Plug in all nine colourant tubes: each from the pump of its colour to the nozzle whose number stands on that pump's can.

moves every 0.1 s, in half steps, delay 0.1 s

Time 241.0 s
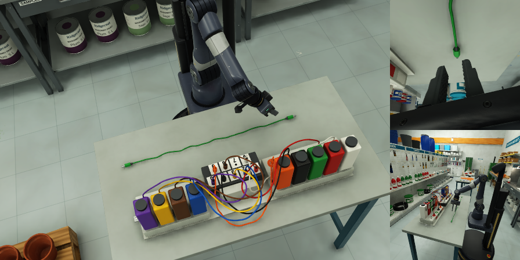C557 R550839486560578516463509592024e481742533

R526536512524520486500
R513526505515514490500
R504514500
hold
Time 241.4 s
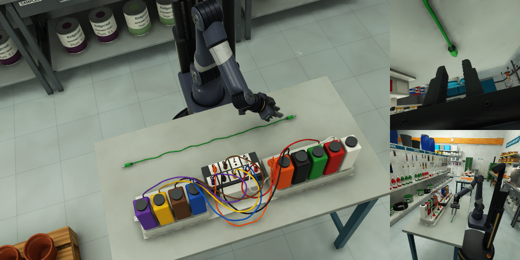C557 R554845487568571519473500596024e485743526

R498500499500500500500
hold
R502500501
R512508504
R522518505
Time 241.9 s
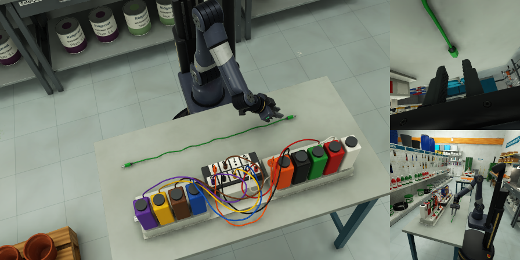C557 R555846487568571519473500596024e486743526

R535530507
R544540510501500498500
R538540509
R526532507
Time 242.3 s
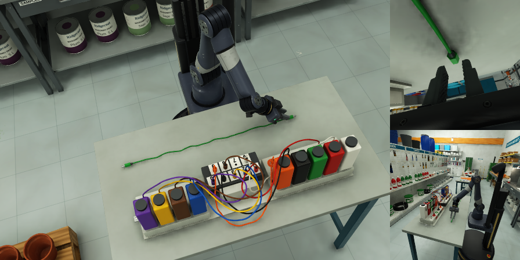C557 R563854489568570519473500596024e493746519

R514522503
R508514502
hold
R499502502
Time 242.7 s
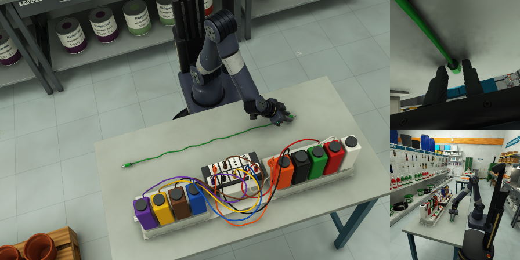C557 R566858490568570519473500596024e496747516

hold
hold
R497498501500500500476
hold
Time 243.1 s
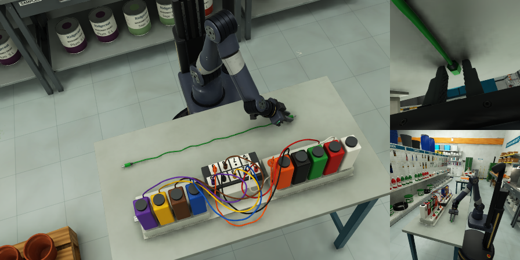C557 R566858490568570519473500596024e496747516

hold
hold
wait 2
R496488498
R495474497
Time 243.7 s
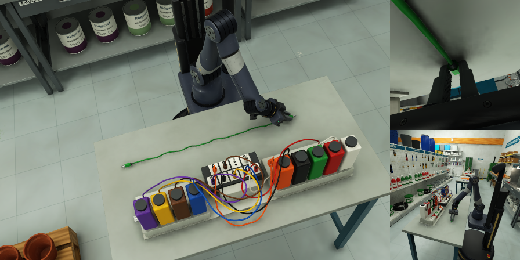C557 R566858490568570519473500596015e496747517

R491456495496496503500
R490446493490492506500
R491446486481484510500
R494452481474478515500
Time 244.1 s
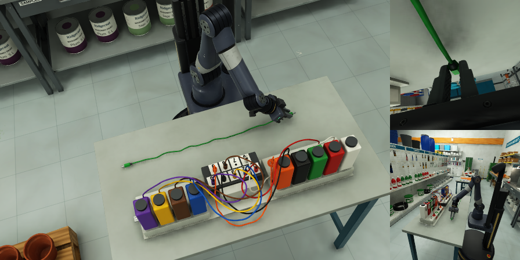C557 R564849489566572519470502595015e491744522

R494458477467472519500
R495462475462470520500
R496462473461468522500
R498464474461468522500
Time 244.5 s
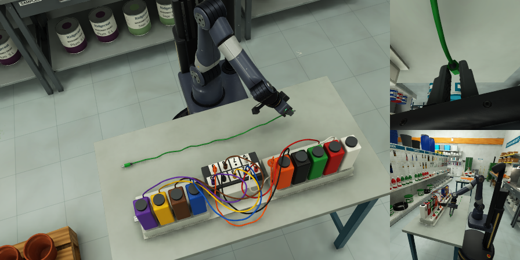C557 R563839483551586510448521583015e487742530

R497464471461468522500
R497464471461468522500
R497466467462468520500
R499470463461468522500
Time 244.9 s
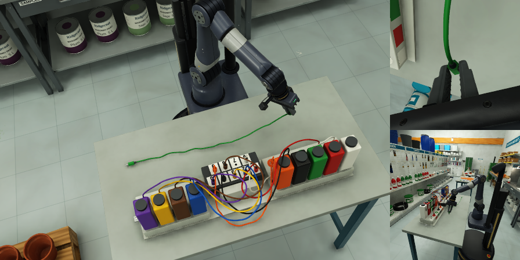C557 R563831477535593493426532559015e486742533

R500476457461468522500
R502482454461468522500
R502484451461468522500
R502484449459468521500
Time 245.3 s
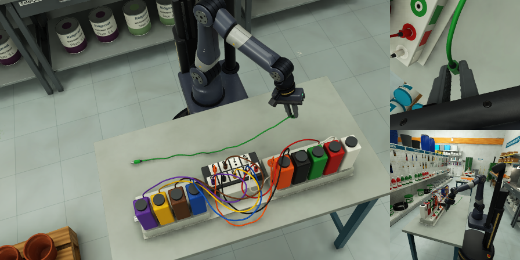C557 R563827468523593473410531530015e488742532

R504484450459468521500
R504488450461468522500
R506496451461468522500
R507506454462468520500
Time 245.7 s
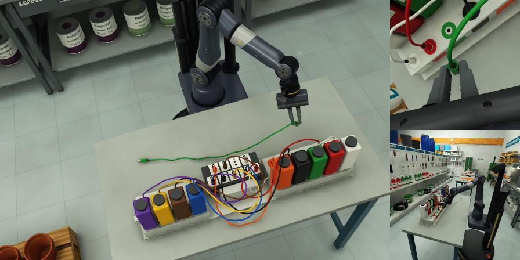C557 R564824456518585451402520498015e491743531

R510514453463472519500
R510522451468476517500
R513526450480484512500
R511528449488490505500
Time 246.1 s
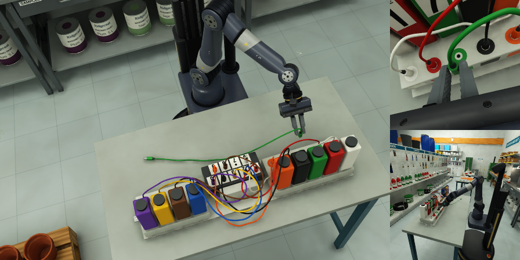C557 R567828446518573434403503476015e497745526

R508522459
R504514475
R501506489
R497502496
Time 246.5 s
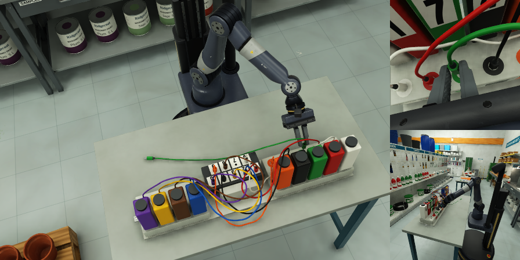C557 R569832438520571432404501473015e501747522

hold
hold
R497510501499500502500
R497522501496500503500
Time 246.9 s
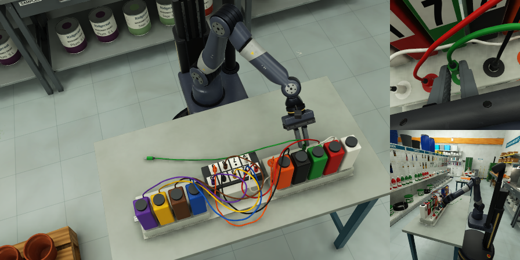C557 R569832438519571432404501473015e502747522

R499528502
R497530501497500501500
R497530501
R496526503
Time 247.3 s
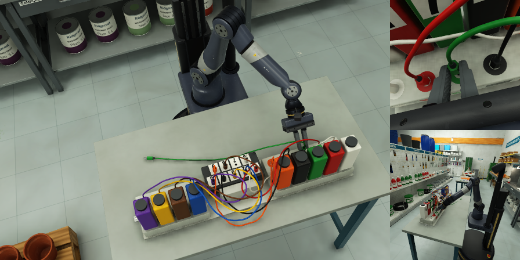C557 R569838438518570431404499473015e504748520

R496528503
R495538504
R495542504
R494548506
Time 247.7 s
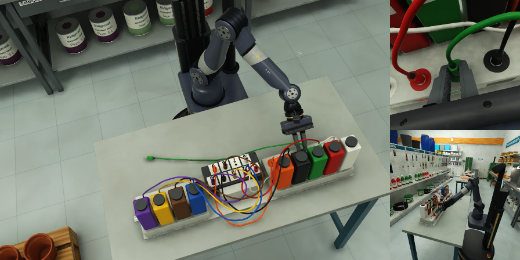C557 R569842438519568429404499473015e506749519

R494546506
hold
R494528503
R496516503
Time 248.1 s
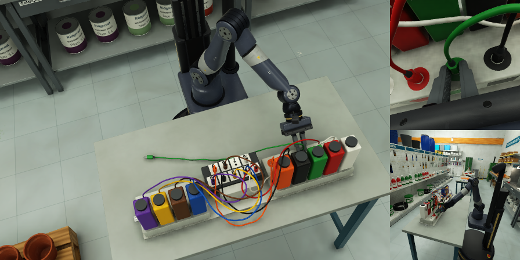C557 R569844438520566428404500473015e507750518

R497502501
R497492501
R498490499
hold
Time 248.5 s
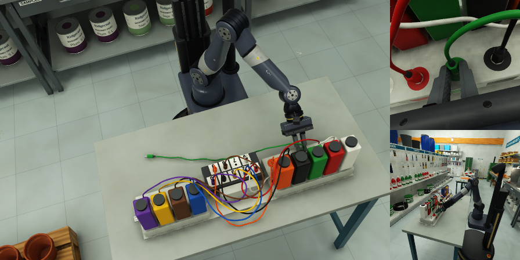C557 R569844438519570431404499473015e507750518

hold
R497498501500500500500
hold
hold
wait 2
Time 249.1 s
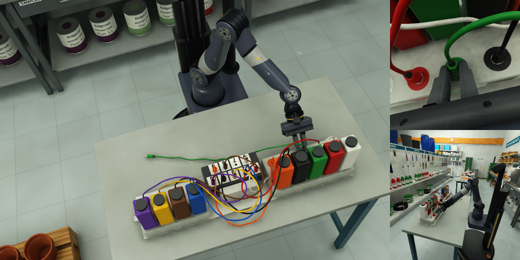C557 R569844438518570431404499473015e507750518

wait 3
R497498501500500500510
R497498501500500500509
hold
R497494505
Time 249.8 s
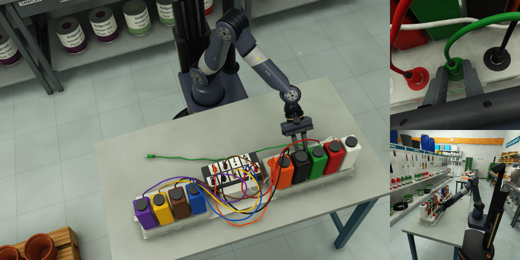C557 R569844438518570431404499473024e507750518

R496482512498500499500
R491470525
R488460539501498503500
R484450555507494508500
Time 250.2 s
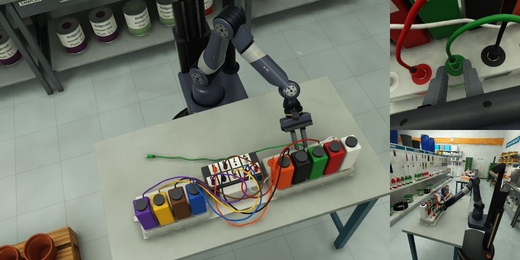C557 R568839442518570431404498473024e504748521

R476442569513490514500
R462446570519488519500
R444460558522484526500
R423478538524482527500
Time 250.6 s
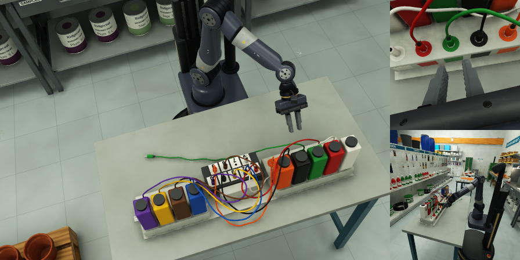C557 R560827457514580442408489463024e489743533

R400496517526480528500
R386508500526480528500
R379512492526482528500
R376514490524482527500
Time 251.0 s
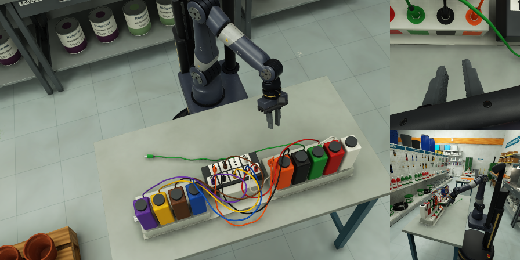C557 R537828459504591460418480446024e480741538

R373514491525482529500
R373512491525482529500
R372512488525480529500
R370512489525480529500
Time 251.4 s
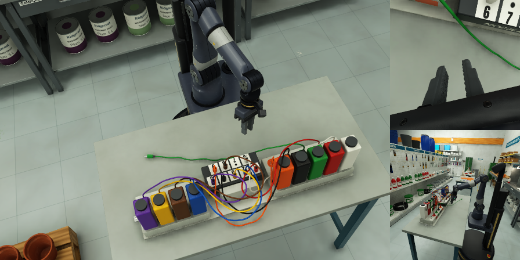C557 R513830457491596475430476433024e479741538

R372512488525482529500
R370512489525482529500
R370510489525480529500
R371508487525480529500
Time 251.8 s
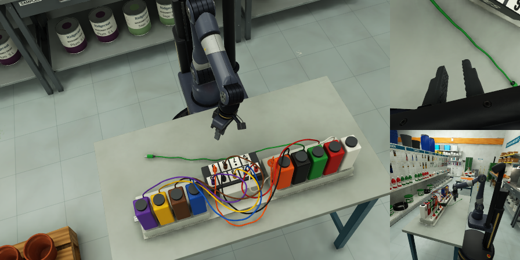C557 R482833454472596492449478417024e479742532

R369510486524480531500
R368510488524480531500
R371508487524480531500
R373510486525482529500
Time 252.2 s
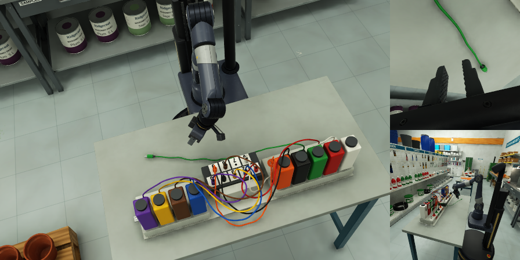C557 R455835452452588503466485407024e478743523

R377514488525482529500
R394524490522480528500
R420536493518482526500
R445540497515486522500
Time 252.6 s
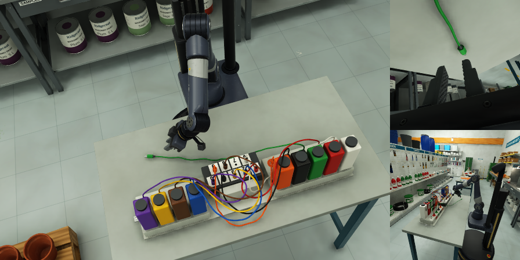C557 R434839450438578509479495402024e475745514

R469536499510490515500
R487520500505496507500
hold
hold
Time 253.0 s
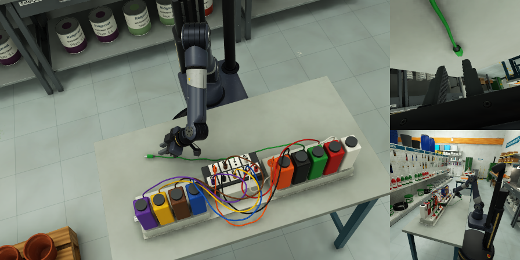C557 R428845450430571511485501401024e474749506

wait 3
R502502501
hold
hold
R497500501
